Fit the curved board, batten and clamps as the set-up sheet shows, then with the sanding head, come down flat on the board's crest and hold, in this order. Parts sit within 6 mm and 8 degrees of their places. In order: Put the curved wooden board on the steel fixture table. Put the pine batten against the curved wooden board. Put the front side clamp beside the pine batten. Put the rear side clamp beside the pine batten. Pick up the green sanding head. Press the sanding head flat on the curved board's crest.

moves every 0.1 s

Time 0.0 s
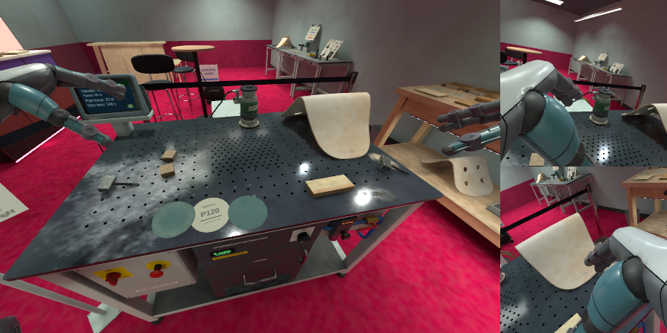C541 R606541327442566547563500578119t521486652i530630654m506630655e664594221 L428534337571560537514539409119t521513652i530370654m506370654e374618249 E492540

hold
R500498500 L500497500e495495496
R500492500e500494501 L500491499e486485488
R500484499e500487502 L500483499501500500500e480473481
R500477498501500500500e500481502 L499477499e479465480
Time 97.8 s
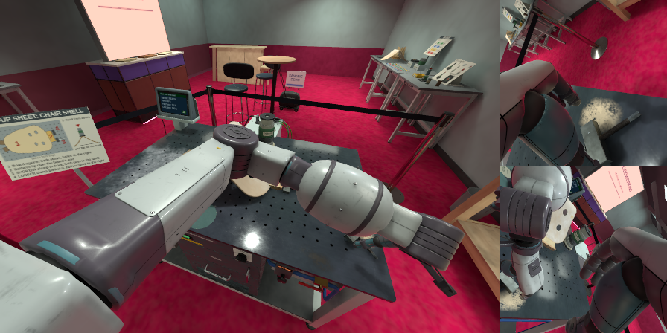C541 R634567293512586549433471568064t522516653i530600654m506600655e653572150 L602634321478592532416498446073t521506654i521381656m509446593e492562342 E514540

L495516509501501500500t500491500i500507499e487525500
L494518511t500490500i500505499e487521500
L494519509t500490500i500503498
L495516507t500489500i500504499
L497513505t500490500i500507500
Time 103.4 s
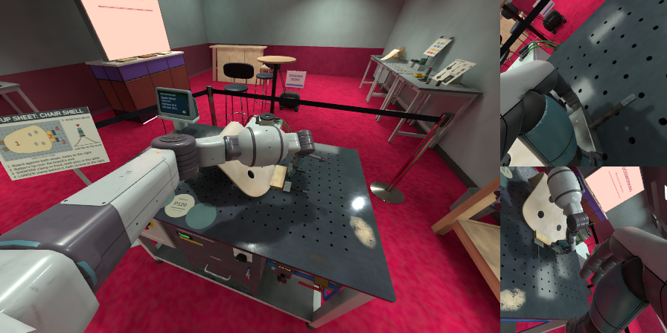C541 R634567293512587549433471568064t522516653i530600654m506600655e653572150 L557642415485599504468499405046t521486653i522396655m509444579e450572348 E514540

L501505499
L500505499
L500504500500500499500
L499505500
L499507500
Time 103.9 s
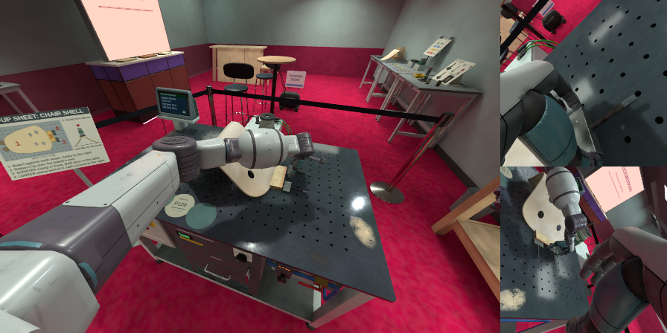C540 R634567293512586549433471568064t522516653i530600654m506600655e653572150 L557644415486599504468499405046t521487653i522397655m509444579e450574348 E514540

L500508501
L501506501
L500504500
L500504500
L500503500
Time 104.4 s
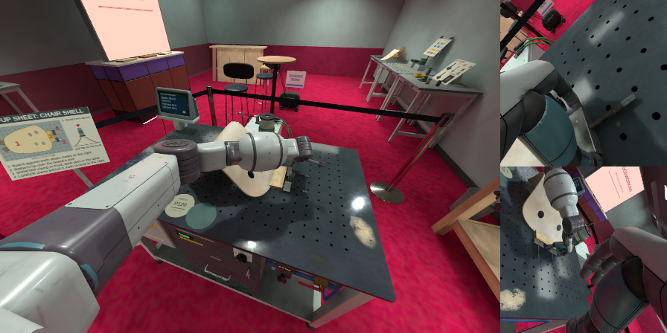C541 R634567293512586549433471568064t522516653i530600654m506600655e653572150 L557648415486599504468499405046t521487653i522397655m509444579e451575347 E514540

L500502500
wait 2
Lt501487499i501512499
Lt501500500i500501500
Lt500501500i500499500
hold
Lt500501500i500499500
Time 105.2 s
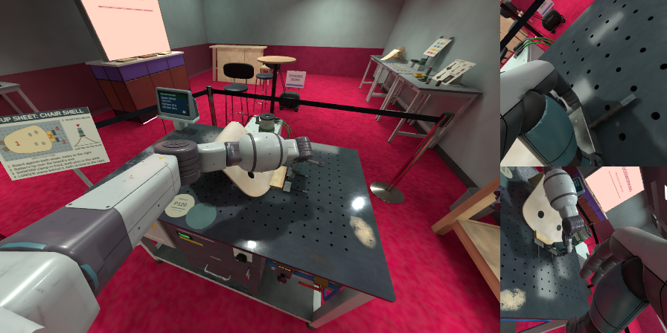C541 R634567293512586549433471568064t522516653i530600654m506600655e653572150 L557649415486599504468499405050t521489653i521394654m509444579e451576347 E514540

L500500500
L500498500t500505500i500495500m500500501
L500494500t500508500i500492500m500501506
L500486500t500506500i500494500m500500507e499490503
L501479500t500502500i500499500m500500507e499486504
L502471500m500500507e499484505
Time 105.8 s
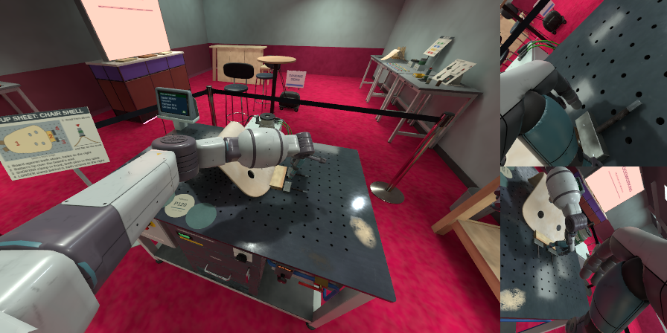C541 R634567293512586549433471568064t522516653i530600654m506600655e653572150 L558642415486599504468500405059t521496653i521388655m509444587e450573348 E514540

L502470499m500501506e500486504
L502474499m500501505e500487503
L502481499
L501492499
hold
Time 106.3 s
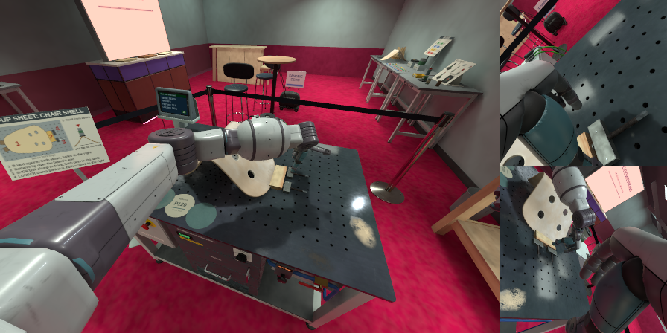C541 R634567293512586549433471568064t522516653i530600654m506600655e653572150 L558633415486599504468499405058t521496653i521389655m509446593e450567349 E514540

hold
hold
L500499500t500502500i501497500m500500505
Lt500507500i504492500m499497524
Lt500513500i506486500m497471550
Lt501512499i507486499m497434553
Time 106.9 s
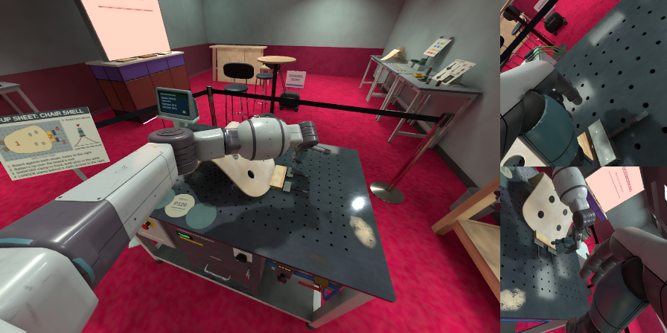C541 R634567293512586549433471568064t522516653i530600654m506600655e653572150 L558633415486599504468499405082t521506653i526376655m506432634e450567349 E514540

Lt500511498m499437534
Li503496499m500459510
Lm500481500
Lm500490500
hold
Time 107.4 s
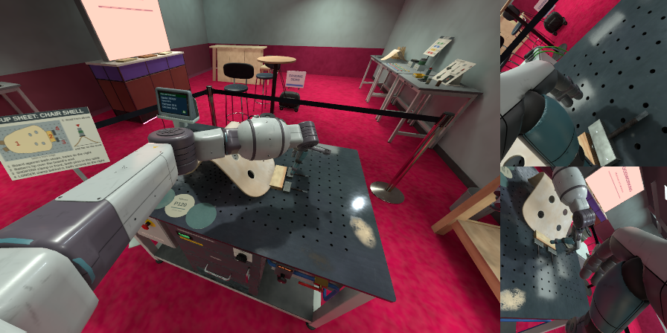C541 R634567293512586549433471568064t522516653i530600654m506600655e653572150 L558633415486599504468499405119t521514651i530370653m506371655e450567349 E514540

L498497503
L494493507499499498500
L487484515499497495500
L480475522499495492500
L476468529499494490500
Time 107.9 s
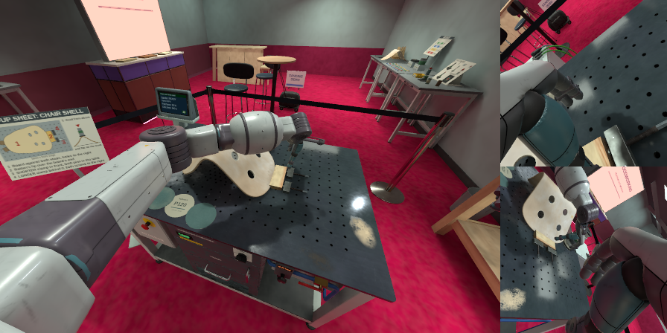C541 R634567293512586549433471568064t522516653i530600654m506600655e653572150 L553625421493600503472501404119t521514651i530370653m506370655e445566349 E514540

L474464532498494488500e474489501
L474464534498494488500e475488501
L474463534499494488500e477489500
L474463533499494488500e481491499
L474462533499493488500e483491499
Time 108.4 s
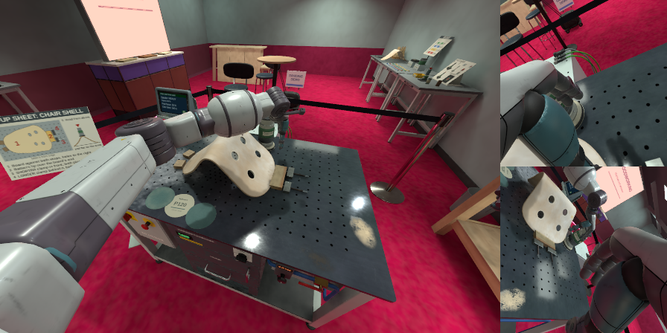C541 R634567293512586549433471568064t522516653i530600654m506600655e653572150 L541606438513599500483503402119t521514651i530370653m506370655e434561350 E514540

L474463533498493488500e486491499
L474465533498494489500e488492500
L473464534499494489500e489490500
L473466534499493489500e492491500
L472468536499493488500e494492499
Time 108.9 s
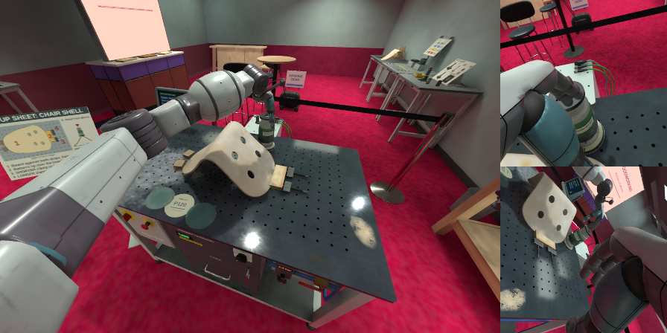C541 R634567293512586549433471568064t522516653i530600654m506600655e653572150 L528587455533595500495502400119t521514651i530370653m506370655e428555349 E514540

L472471537499494488500
L470478539499493488500
L470484541499493489500
L471495540499493490500
L475505538500494490500
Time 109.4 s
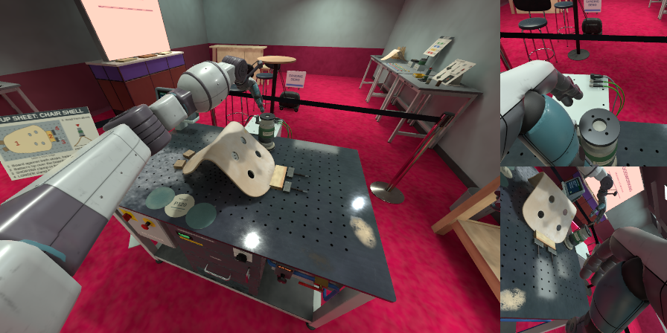C541 R634567293513586549433471568064t522516653i530600654m506600655e653572150 L514579475550586502506499400119t521514651i530370653m506370655e431553350 E514540

L485516530500495492500
L496523520501496495500
L506523510501498498500
L508519504
L506509501
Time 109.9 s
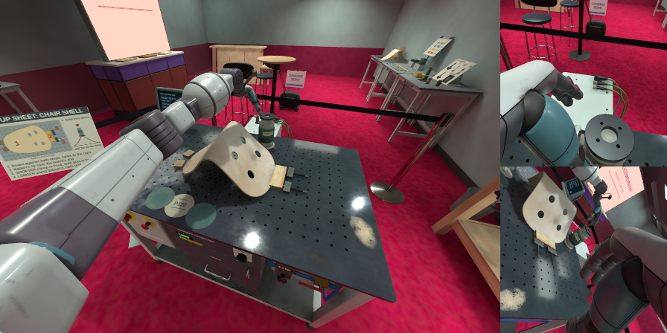C541 R634567293513587549433471568064t522516653i530600654m506600655e653572150 L513588483556583504510499400119t521514651i530370653m506370655e438557350 E514540

hold
L501501500
hold
hold
hold
hold
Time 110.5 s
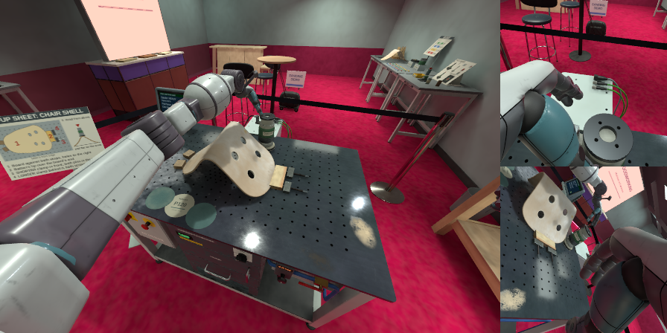C541 R634567293512586549433471568064t522516653i530600654m506600655e653572150 L514588483556583505510499401119t521514651i530370653m506370655e439558350 E514540

hold
hold
L503505501
L508512502e507501499
L513520503501499499500
L516523504
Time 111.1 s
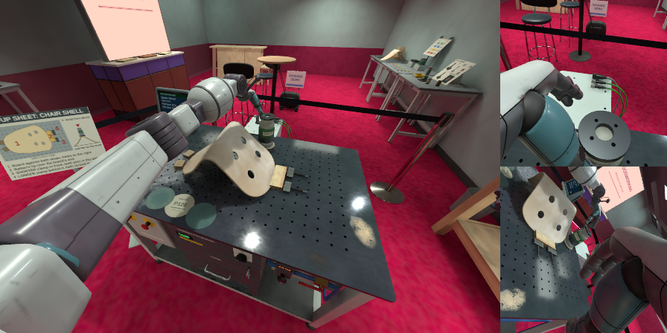C541 R634567293513586549433471568064t522516653i530600654m506600655e653572150 L517594484556583506511500401119t521514651i530370653m506370655e441558351 E514540

L518525503
L517523502
L513518501
L509514500
L504507500
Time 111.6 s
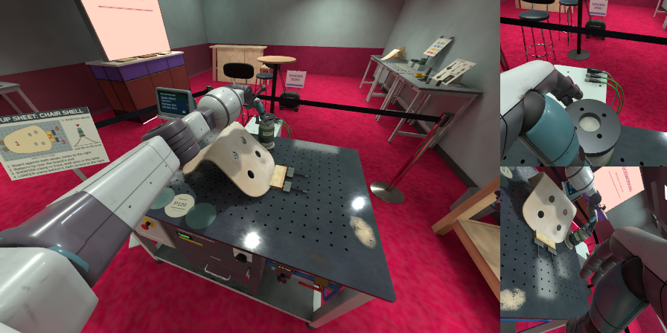C541 R634567293513587549433471568064t522516653i530600654m506600655e653572150 L524603484556582506511500401119t521514651i530370653m506370655e449562350 E514540

L502503500
hold
hold
L501501500t500492501i500505501m500501499
L501502501t500489502i500508501m500504500
L503505501t500487502i500510501m500507500
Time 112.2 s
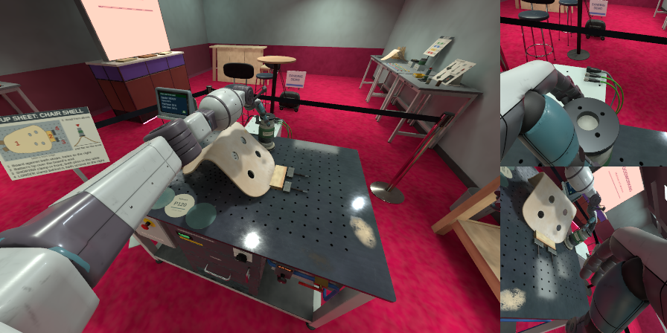C541 R634567293512586549433471568064t522516653i530600654m506600655e653572150 L524604485556582506511500401110t521505653i530377655m506373655e451563350 E514540

L503506501t500489501i500510500m500510500
L503505500t500489500i500510500m500511500
L503503500t500490500i500510500m500511500
Lt500490500i500510500m500511500
Lt500490500i500511500m500511500
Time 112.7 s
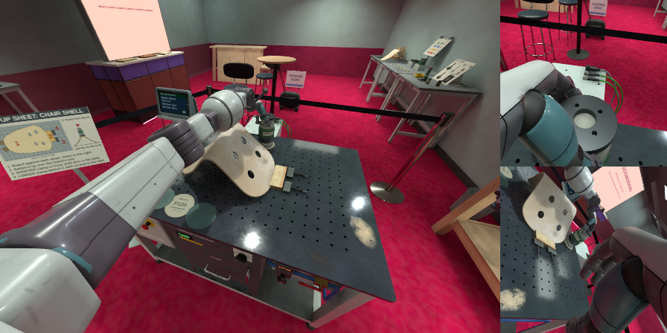C541 R634567293512586549433471568064t522516653i530600654m506600655e653572150 L526606485556582506511500401079t521490654i530392655m506389655e453563350 E514540

Lt500496500i499500500m500501500
Lt500494500i500504500m500502500
L500500499t501484499i500510500m500505499
Lt502477498i500517499m500509499
hold
Lt502477497i499518499m500512499
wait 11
L500495499
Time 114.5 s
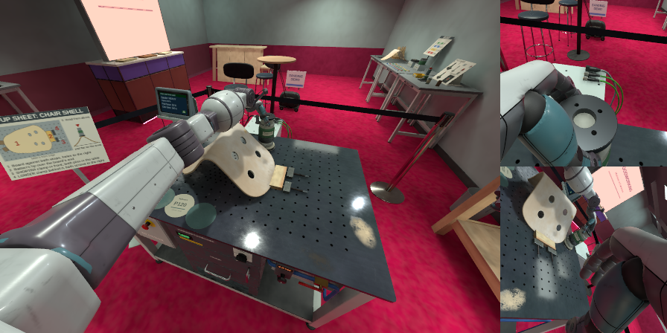C541 R634567293512586549433471568064t522516653i530600654m506600655e653572150 L526606485556583507511500401073t521486653i530395654m506390654e452563350 E514540

L500490499
L499481500
L499471499
L498458497500501500500
L496448494e489477503
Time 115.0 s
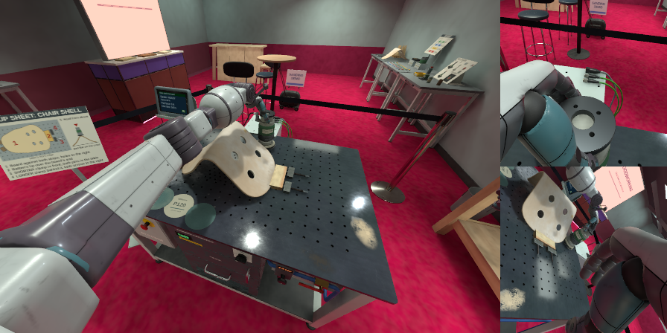C541 R634567293512587548433471568064t522516653i530600654m506600655e653572148 L526600484556583505511499401073t517486652i528394654m506391654e451560349 E514540

L491439490501502500500e484477502
L488442488501503500500e481480502
L488443488500504499500e481480501
L487448489500504500500e483480501
L487450488500504500500e483481501
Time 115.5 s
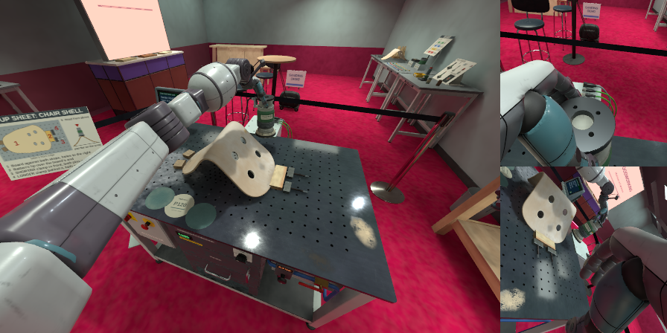C541 R634567293512587549433471568064t522516653i530600654m506600655e653572149 L522576480556583503506500400072t517487652i528393654m506395654e443551350 E514540

L486448486500504500500e482481499
L483449481500504499500e476483498
L479452477500504499500e471487496
L474457474500504500500e466490495
L472460473500505500500e465492493
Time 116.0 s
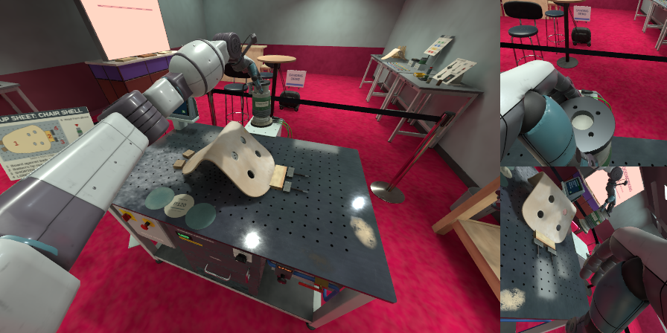C541 R634567293512587549433471568064t522516653i530600654m506600655e653572149 L514556472556583500499501400072t517487652i528393654m506395654e429545349 E514540

L470464472500505500500e463494491
L470468471499504499500e463495490
L468473468499504500500e461498488
L467478466499504500500e459501486
L465480466500505500500e459502484
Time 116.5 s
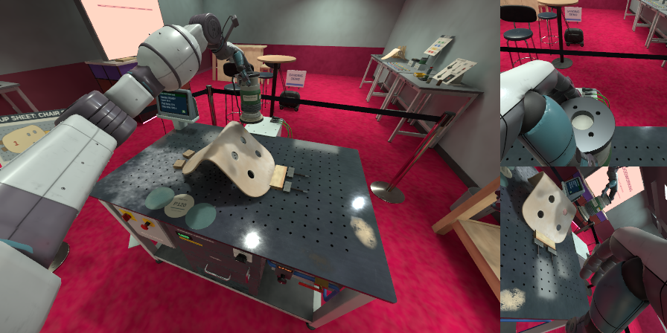C541 R634567293512587549433471568064t522516653i530600654m506600655e653572149 L499545458556583496492501400072t516487652i528393654m506395654e410545344 E514540

L464482466500505499500e459503483
L465485467500505499500e461503482
L467489467499504500500e463503481
L470492470499504500500e468503482
L471494472499504500500e470506481
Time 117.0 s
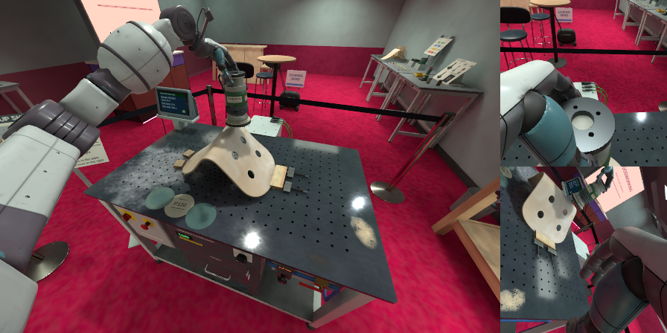C541 R634567293512587549433471568064t522516653i530600654m506600655e653572149 L484542442556583493485501401072t516487652i528393655m506396654e391547336 E514540

L473498473499505500500e472505482
L473500474499504499500e472506481
L474499475500504500500e474505481
L475498477500504500500e476504481
L481496482e482501486
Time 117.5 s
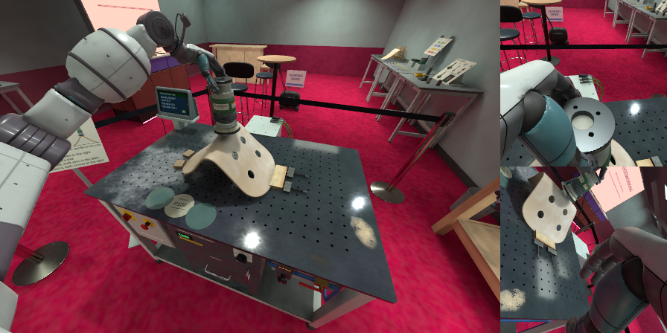C541 R634567293512587549433471568064t522516653i530600654m506600655e653572149 L472545430555583489478501402072t516487652i528393655m506396654e377551326 E514540

L487496487499502500500e489500491
L494494492e495501495
Le499500498
hold
L498492498500500500500
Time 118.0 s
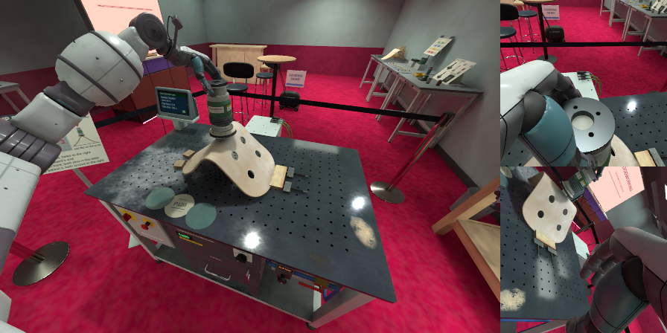C541 R634567293512587548433471568064t522516653i530600654m506600655e653572149 L469547427555582487477500403072t516487652i528393655m506396654e374552324 E514540

L498491498
hold
hold
L500494496501500501500e497498497
L500496495502500501500e495499496
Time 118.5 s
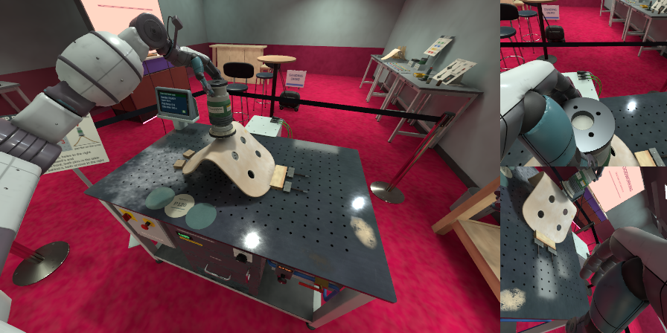C541 R634567293513587548433471568064t522516653i530600654m506600655e653572149 L469547427555582487476501403072t516487652i528393655m506396654e374552324 E514540

L501500494503500501500e494501495
L500501494504500501500e494502494
L500501494e495502495
L499499496501500501500e497501497
L499500497e499501499
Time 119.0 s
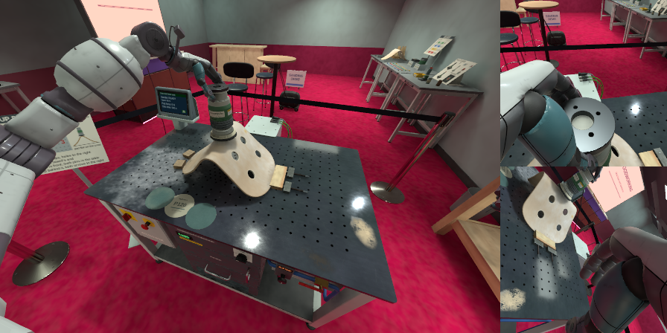C541 R634567293512587548433472568064t522516653i530600654m506600655e653572149 L469551426554584491476504403072t516487652i528393655m506396654e371553322 E514540

L500497498e499500498
L499495498e499500498
L499497497e499501499
L499499497e499501499
L499500498e498501498
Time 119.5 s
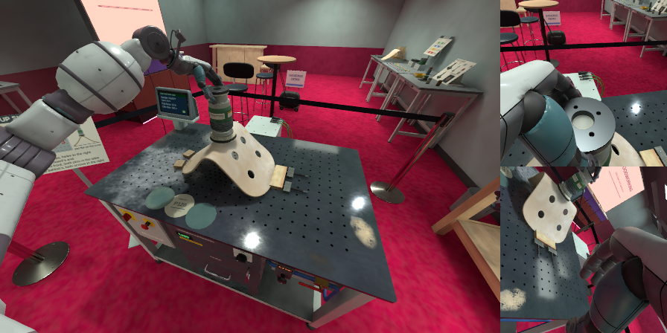C541 R634567293512587548433471568064t522516653i530600654m506600655e653572149 L469552426554584491476505403072t517487652i529393655m506396654e371554322 E514540

L499501499e499501498
L500502500e499501499
Lt504476498m499505500e499501499
hold
hold
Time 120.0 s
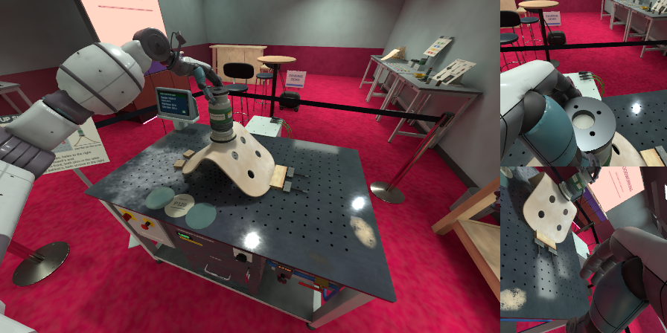C541 R634567293512587548433471568064t522516653i530600654m506600655e653572150 L469553426553584491476505403072t518487653i529393655m506396654e371554322 E514540

hold
hold
hold
hold
hold
Lt502476498m500505500
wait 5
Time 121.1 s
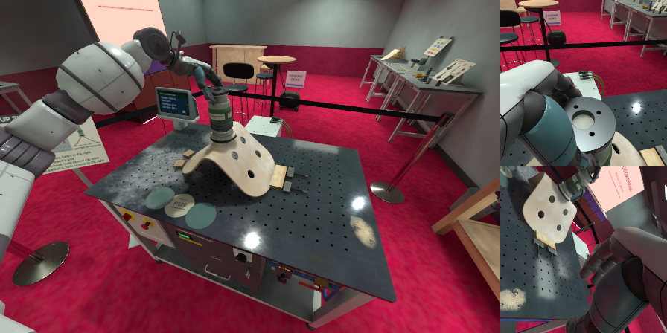C541 R634567293512587549433471568064t522516653i530600654m506600655e653572150 L469553426553584491476504403072t517487652i529393655m507396654e371554322 E514540

hold
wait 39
L500496499
L500492500
L501486500
L502481502
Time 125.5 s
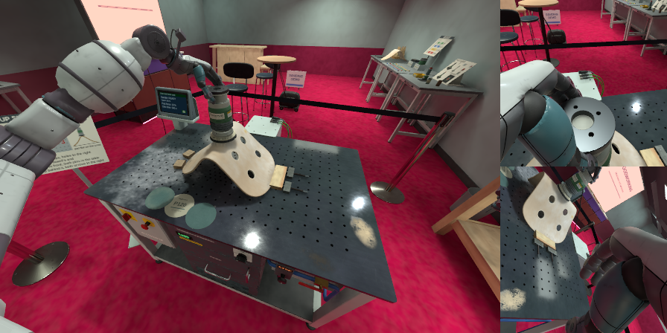C541 R634567293513587548433471568064t522516653i530600654m506600655e653572149 L469552426553584490476504403072t515487652i529393655m507396654e371553322 E514540

L508475506500499500500t507476498
L514471512501498500500
L524473519501496500500
L530478525501496500500e533490523
L534482530501495500500e537490524
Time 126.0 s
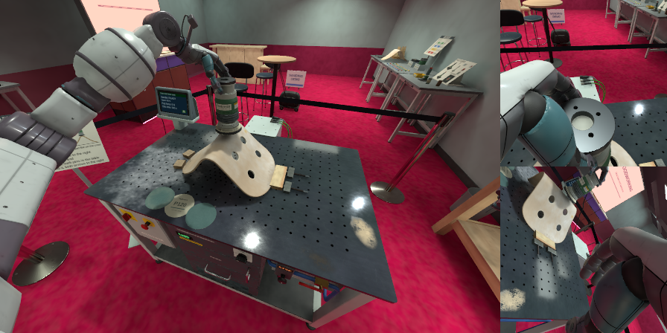C541 R634567293513587549433471568064t522516653i530600654m506600655e653572149 L478545434553584492480503402072t515487652i528393655m506396654e382550331 E514540

L534485532501495500500e538488523
L534490532501495500500e539490522
L534492531502495500500e539492519
L534494530502495500500e540493517
L534497529502495500500e541492517
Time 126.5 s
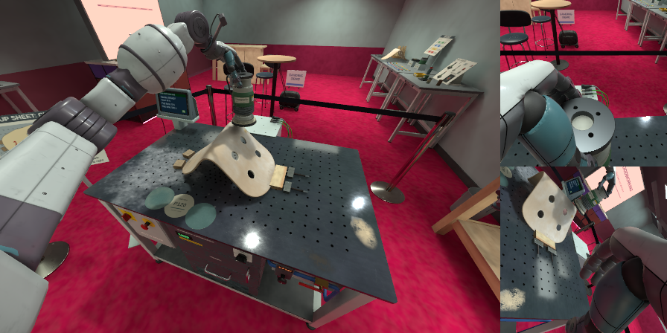C541 R634567293513587548433472568064t522516653i530600654m506600655e653572149 L495545451554584496488503401072t515487652i528393655m506396654e403547341 E514540

L533500529501495500500e541492514
L532504528501495501500e541493512
L530509527502495501500e540497510
L528514525502495500500e537501508
L526519523502494500500e535503507
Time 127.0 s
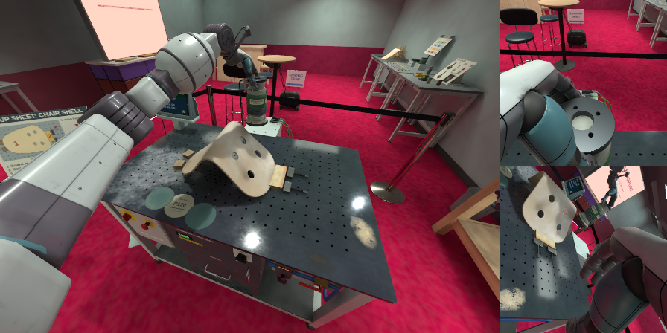C541 R634567293513587548433472568064t522516653i530600654m506600655e653572149 L511553467554584500495503400072t516487652i528393655m506396654e423546348 E514540

L525521521502494500500e534503506
L522525518502495500500e531506504
L519528515501495500500e527508503
L515532512501495500500e521511502
L512533509501495500500e517513500
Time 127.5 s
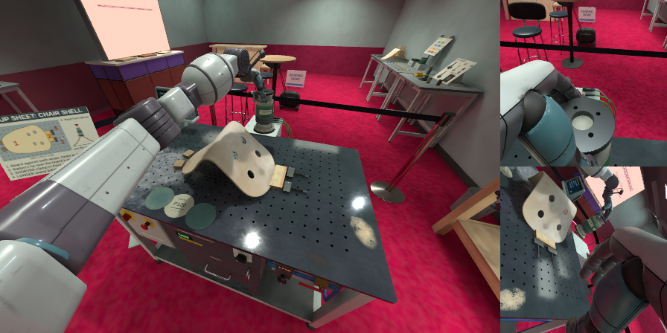C541 R634567293513587548433472568064t522516653i530600654m506600655e653572149 L521572478554584504504503400072t516487652i528393655m507396654e439550350 E514540

L510534508502495500500e516514499
L509533507502496500500e517514499
L507533505501496500500e515514499
L505532502e512514499
L503525500501498500500e507512498
